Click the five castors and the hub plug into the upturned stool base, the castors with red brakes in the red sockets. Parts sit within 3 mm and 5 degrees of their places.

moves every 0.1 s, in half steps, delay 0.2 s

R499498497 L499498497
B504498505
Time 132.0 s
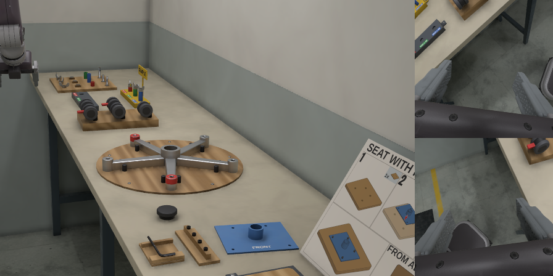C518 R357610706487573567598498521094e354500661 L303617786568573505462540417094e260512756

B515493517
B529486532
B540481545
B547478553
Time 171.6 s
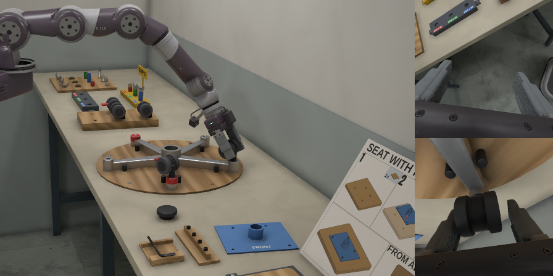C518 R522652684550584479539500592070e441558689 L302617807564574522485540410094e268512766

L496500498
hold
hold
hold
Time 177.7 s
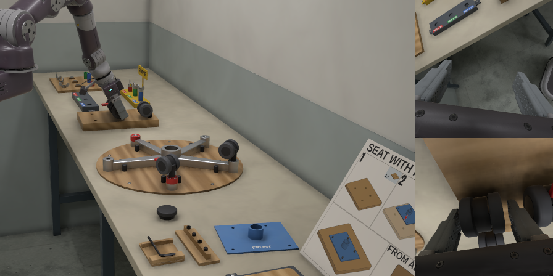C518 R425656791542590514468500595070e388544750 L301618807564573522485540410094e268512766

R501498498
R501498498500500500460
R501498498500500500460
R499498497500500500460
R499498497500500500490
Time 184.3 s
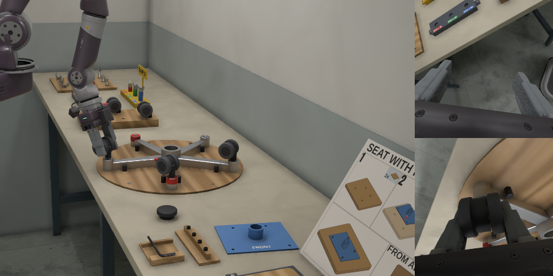C518 R429653678536592483544500590051e414531689 L301618807564573522485540410094e268512766

R498518499
R498522499
R498526499
R501530498
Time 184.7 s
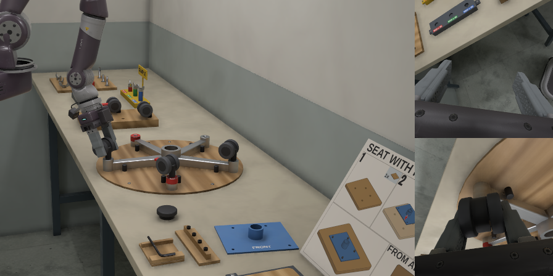C518 R429653678537591482544500590051e414532690 L301618807564573522485540410094e268512767

R503500499
hold
R503500499499500502500
hold
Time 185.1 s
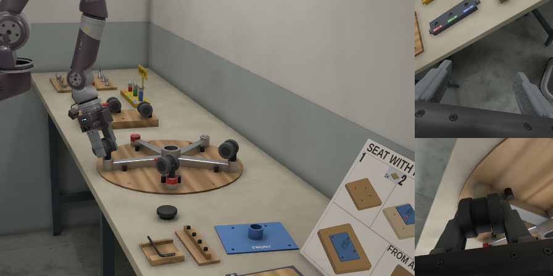C518 R429653678537591483544499590051e414532689 L301618807564573522485540410094e268512766

hold
hold
R501496498
R501494498
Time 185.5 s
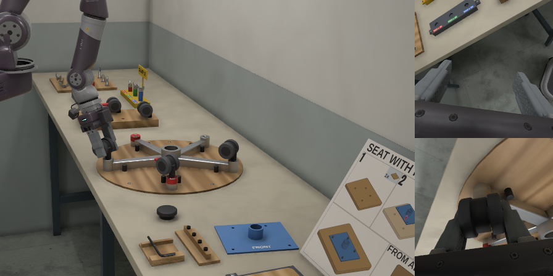C518 R429653678537591483544499590051e414532690 L301618807564573522485540410094e268512766

R501494498498500504500
hold
hold
hold
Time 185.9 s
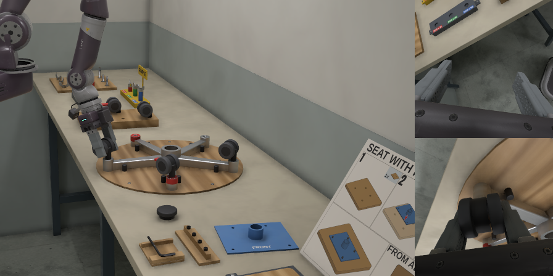C518 R429653678537591483544499590051e414532690 L301618807564573522485540410094e268512766

R501496498499500502519
R501498498
hold
hold
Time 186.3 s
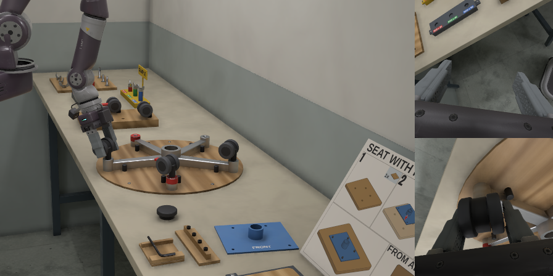C518 R429653678537591483544500590070e414531689 L301618807564573522485540410094e268512766

hold
hold
hold
R496478500
R494454504
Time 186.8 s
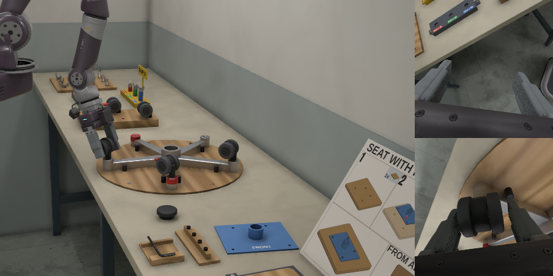C518 R429652678536592482544500590070e414531690 L301618807564573522485540410094e268512766

R491434516500498500500
R491426533500494500500
R490438561500490500500
R491458585501488498500
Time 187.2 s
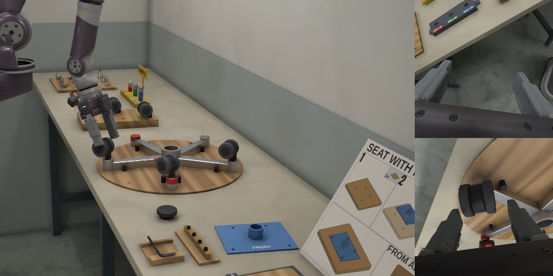C518 R427640682536592483542500591070e406518692 L301618807564573522485540410094e268512766

R494472599501486498500
R493480603500484500500
R492484605501482498500
R490486604501482498500
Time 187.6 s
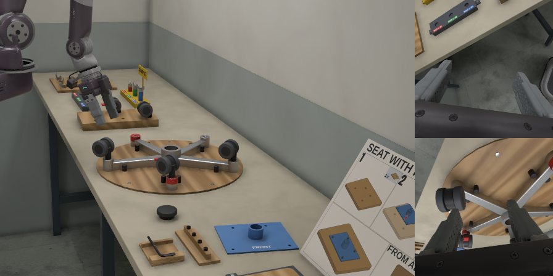C518 R426633703539591487532500595070e398511707 L301618807564574522485540410094e268512766

R488488603501480498500
R486490604502478496500
R486492604503478497500
R485494606503478499500
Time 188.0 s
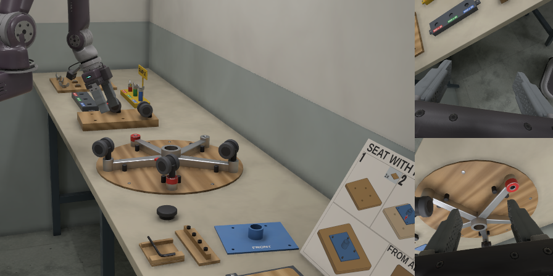C518 R423630729543590493516500599070e391510720 L301618807564574522485540410094e268512766

R484496608501478498500
R484496608501478498500
R483498605503478499500
R479500604503478497500
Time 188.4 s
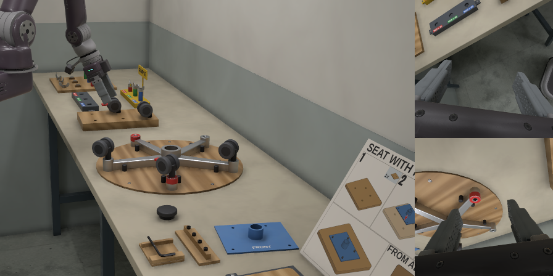C518 R420630749544590499502500600070e385512730 L301618807564573522485540410094e268512766

R479500606502478496500
R479502604501478498500
R477506605503480499500
R477508605503482499500
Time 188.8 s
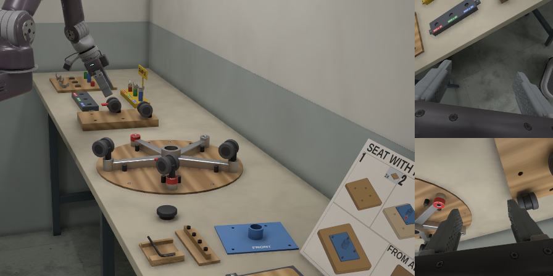C518 R415630775545589507485500599070e380517739 L301618807564573522485540410094e268512766

R478512603501482498500
R477518599503482499500
R483524586503486499500
R490528573503490499500
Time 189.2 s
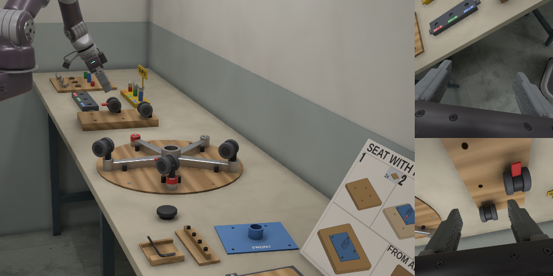C518 R410634797545588513473500596070e376527747 L301618807564573522485540410094e268512766

R498530549503492499500
R507528526
R507516509
hold
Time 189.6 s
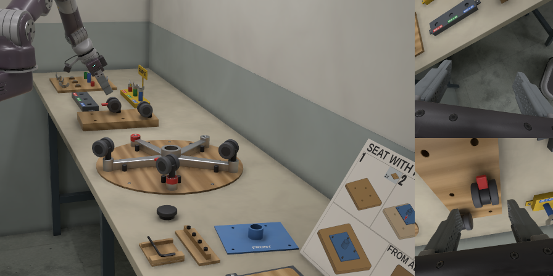C518 R409640807545588515468500595070e375537752 L301618807564573522485540410094e268512766

hold
hold
R501500498
R504508500
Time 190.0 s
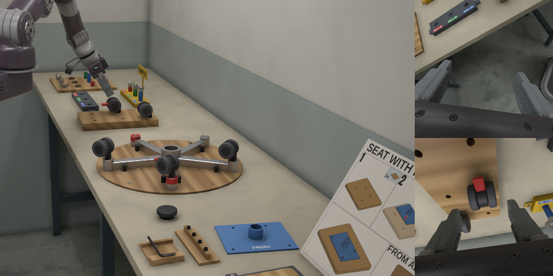C518 R410640807545588515468500595070e375538752 L301618807564573522485540410094e268512766

R513520501
R521530502501500498500
R523534503
R520536504
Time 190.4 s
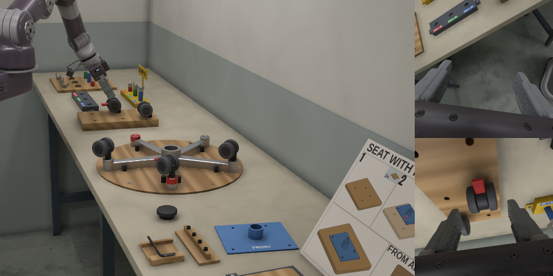C518 R413646808546588515468500595070e377542753 L301618807564573522485540410094e268512766

R520536504
R520534504
R517530505
R512520503
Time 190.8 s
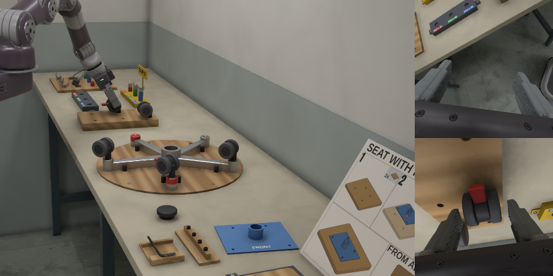C518 R417653809546588515468500595070e380551755 L301618807564573522485540410094e268512766

hold
hold
hold
R500500496500500500460
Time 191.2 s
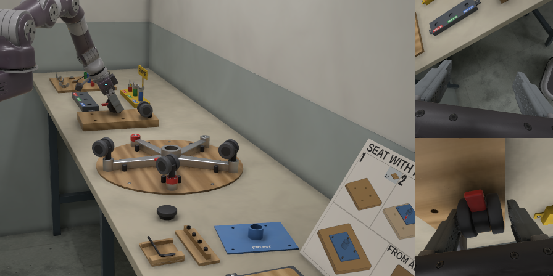C518 R418656810546588515468500595070e380554755 L301618807564573522485540410094e268512766

R501500498500500500460
R501498498500500500460
R501498498500500500490
R501498498500500500490
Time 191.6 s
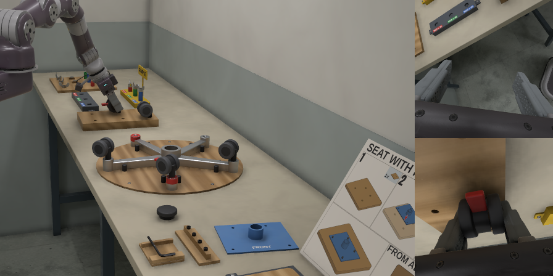C518 R418656810546588515468500595051e380554755 L301618807564573522485540410094e268512766

R501498498501500498490
hold
hold
hold
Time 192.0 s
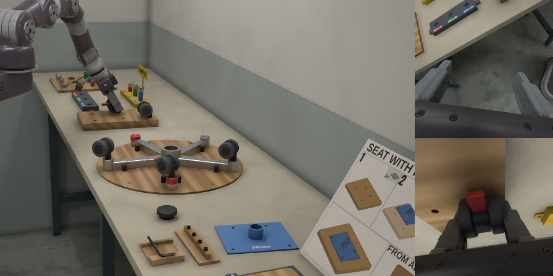C518 R418656810546588515468500595051e380554755 L301618807564573522485540410094e268512766

hold
R501474498
R503450493
R510436470
R520436441500502500500
R528448414499506502500
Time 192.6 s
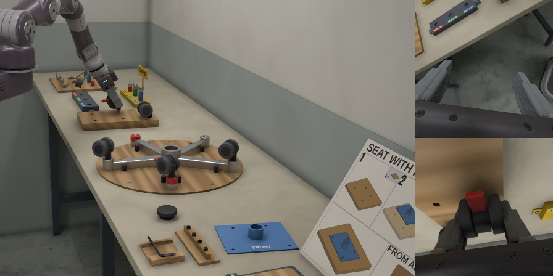C518 R419647807546587516468500595051e381545753 L301618807564573522485540410094e268512766

R533464397498508504500
R535474393499508502500
R536480389497508501500
R536486389497508501500
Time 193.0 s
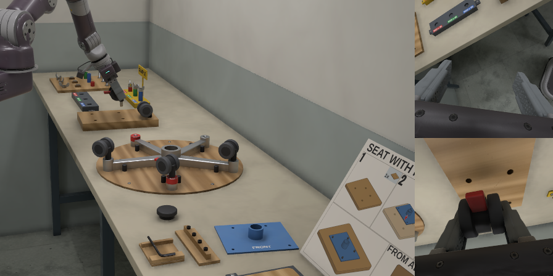C518 R426639787546588514472499596051e386529745 L301618807564573522485540410094e268512766

R534488389497508501500
R534492389497508501500
R534494389499510502500
R534498389499508502500
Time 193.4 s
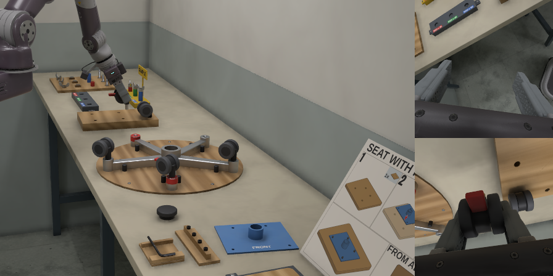C518 R433636764546588511477500597051e393521734 L301618807564573522485540410094e268512766

R533504392497508501500
R532512401
R526518415500504500500
R517522442500504500500
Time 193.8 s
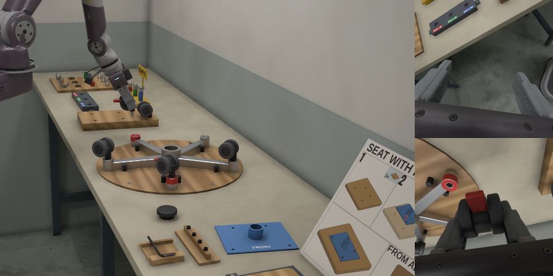C518 R440637744545589509482500598051e401520722 L301618807564573522485540410094e268512766

R510524465
R502516484
hold
R499498497
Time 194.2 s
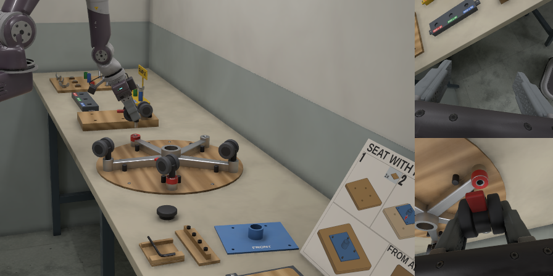C518 R443642733545589508483500599051e405524718 L301618807564573522485540410094e268512766

hold
hold
R500502500
R497508501
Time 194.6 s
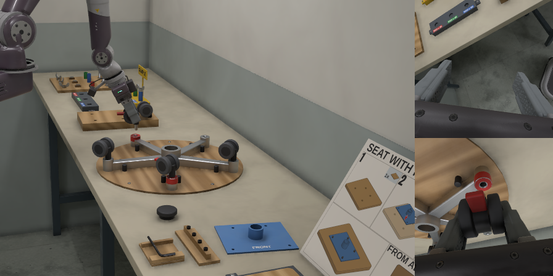C518 R443642733545589508483500599051e405524718 L301618807564573522485540410094e268512766

R497510501
R497508501
R496508500
R496508500
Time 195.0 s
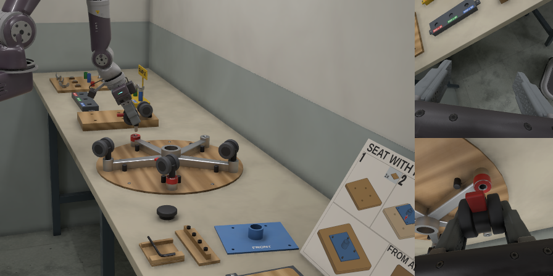C518 R443644734545589508483500599051e406526719 L301618807564573522485540410094e268512766

R498508499
R499510497
R499510497
R499508497
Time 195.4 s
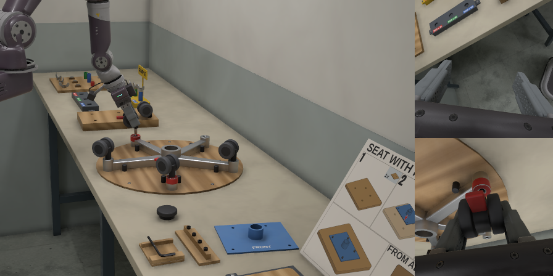C518 R443647734545589508483500599051e406528720 L301618807564573522485540410094e268512766

R498508499
R499510497
R499510497
R499508497
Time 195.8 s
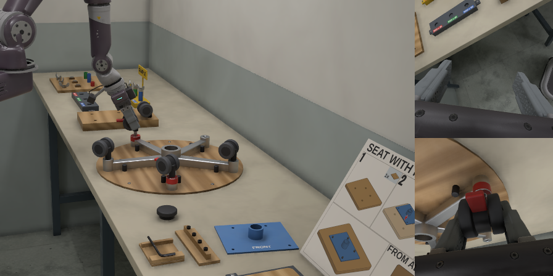C518 R443649734545589508483500599051e407530721 L301618807564573522485540410094e268512766

R499508497
R499510497
R499510497
R499508497
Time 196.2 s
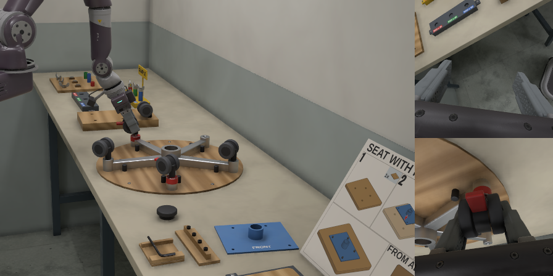C518 R443652734545589508483500599051e408533721 L301618807564573522485540410094e268512766

R499512497
R499516497
R499520497
R499524497
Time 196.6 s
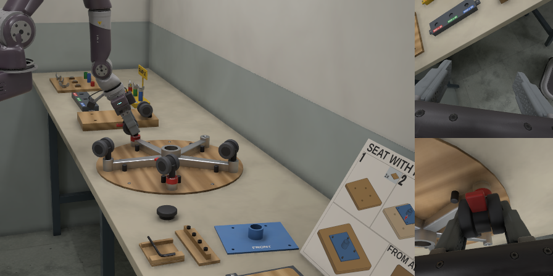C518 R443653734546589508483500599051e408533721 L301618807564573522485540410094e268512767

R499530497
R504502500500500500500
R501502498499500502500
hold
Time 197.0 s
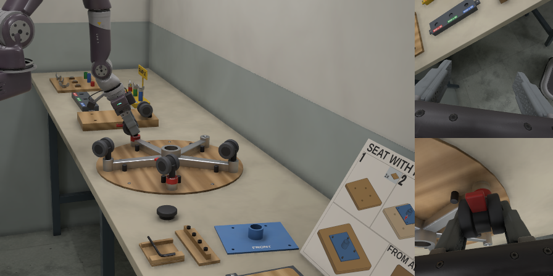C518 R443653734546588508483500599051e408533721 L300618807564573522485541410094e268512767

hold
hold
hold
hold
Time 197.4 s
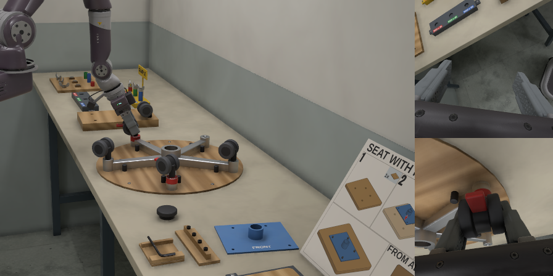C518 R443653734546588508483500599051e408533721 L301618807564573522485540410094e268512766

R499498497
R499494497
hold
hold
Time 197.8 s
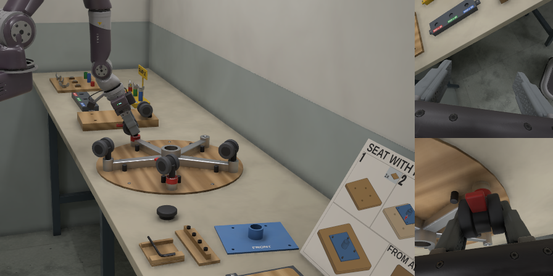C518 R443653734546588508483500599051e407533721 L301618807564574522485540410094e268512766

hold
hold
hold
R499496497499500502519
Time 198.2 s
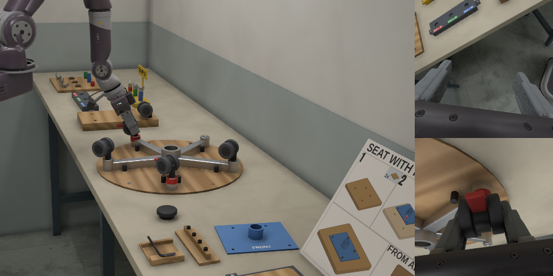C518 R443653734546589508483500599051e408533721 L301618807564573522485540410094e268512766

R499498497
hold
hold
hold
hold
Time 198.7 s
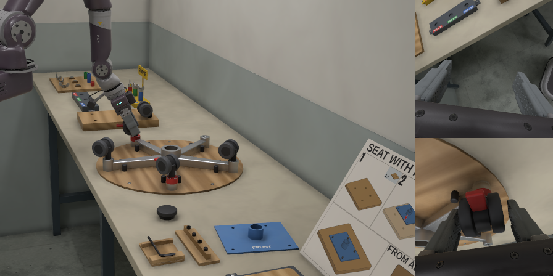C518 R443652734545589508483500599070e408533721 L301618807564573522485540410094e268512766

hold
R494476498
R492450499
R491430511
R492422529501498498500
